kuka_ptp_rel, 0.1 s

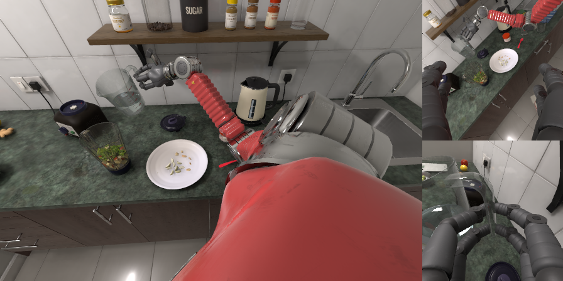R joints 19 32 19 98 -128 59 -124, 636 -487 311, 93 14 -34, 22 -95 20, 1, tips 18 -8 146, 18 9 145, -18 9 145, -18 -9 146. L joints 55 32 -13 122 -76 91 -127, 393 84 520, 5 -88 -48, -90 16 -40, 126, tips 18 74 147, 18 -74 147, -18 -74 147, -18 74 147. Torso joints 642. Camera 55 -68 656, 35 -58 -73, -86 -52 0

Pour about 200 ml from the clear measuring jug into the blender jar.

R: PTP_REL {A1 0.86, A2 0.24, A3 -1.68, A4 -0.10, A5 -0.80, A6 -0.29, A7 -1.12}
R: GRIP(0.0)
L: PTP_REL {A1 0.14, A2 -0.01, A3 0.00, A4 -0.06, A5 0.05, A6 0.03, A7 0.06}
SET_torso({t1 -0.8})
